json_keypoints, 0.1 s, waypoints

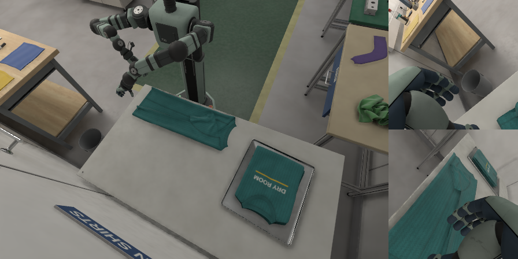R 322 -122 1009, 0 1 -100, 14 99 1, 47, tips 13 9 104, 18 69 105, 3 69 105, -10 70 102. L 512 -107 1008, 0 -1 -100, -13 99 -1, 47, tips 13 -9 105, 18 -69 105, 3 -70 105, -11 -70 102. Base. Camera 930 626 1859, -38 -26 -89, -44 89 -8
{"right": {"points": [321.6, -124.0, 1128.7, 316.7, -155.7, 1008.3, 326.3, -89.0, 1009.2], "thumb": [12.6, 9.2, 104.3], "index": [17.7, 69.1, 105.4], "middle": [3.3, 69.4, 105.0], "ring": [-10.3, 69.7, 102.1]}, "left": {"points": [511.5, -105.4, 1127.8, 507.0, -73.6, 1007.3, 516.1, -140.5, 1008.2], "thumb": [12.6, -9.3, 104.6], "index": [17.7, -69.2, 105.2], "middle": [3.4, -69.6, 105.5], "ring": [-10.7, -70.3, 102.1]}, "base": [0.0, 0.0, 0.000]}

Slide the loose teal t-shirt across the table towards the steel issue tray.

{"right": {"points": [321.3, -123.3, 1070.5, 316.4, -155.0, 950.1, 326.0, -88.3, 951.0], "thumb": [12.7, 9.0, 104.3], "middle": [3.3, 69.7, 105.0], "ring": [-10.3, 70.1, 102.1]}, "left": {"points": [511.6, -105.1, 1068.9, 507.0, -73.2, 948.5, 516.2, -140.3, 949.4], "thumb": [12.8, -8.8, 104.6], "index": [17.7, -69.6, 105.7], "middle": [3.3, -69.1, 105.4], "ring": [-10.8, -70.1, 102.0]}, "base": [0.2, -0.7, 0.000]}
